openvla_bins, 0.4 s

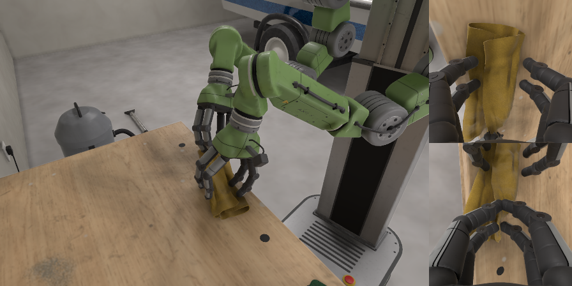R -9 10 728, -14 99 -4, -77 -13 -62, 0, tips 18 -2 147, 18 7 148, -18 5 148, -18 -9 147. L 15 95 656, -27 86 44, -87 -2 -49, 60, tips 18 38 146, 18 -38 146, -18 -38 146, -18 38 147. Camera 1364, -3 -82 -58

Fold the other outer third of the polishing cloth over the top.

122 130 126 144 136 106 0 128 128 128 128 128 128 128 128 128 128 128 128 127 128 127 128 126 126 124 128 128 128 128 128 128 128 128 128 128 128 128
